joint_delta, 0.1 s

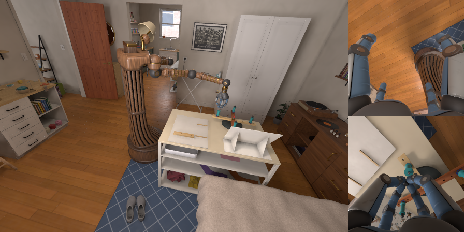R joints 1 84 89 65 -85 -90 -29, 721 -633 1021, -1 0 -100, 80 -60 -1, 11, tips 0 -14 178, 15 0 178, 0 17 178, -16 0 178. L joints 6 87 85 129 -90 -95 27, 250 664 1078, 0 0 -100, 95 -31 0, 195, tips 0 110 179, 110 0 179, 0 -110 179, -110 0 179. Torso joints 365. Base. Camera -456 -1722 1790, 40 75 -53, 90 -44 6

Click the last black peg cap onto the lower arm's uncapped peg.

R504493503488511510507489t500517489i472500481m500473482r527501482 L501500501500501500500500 B500500500
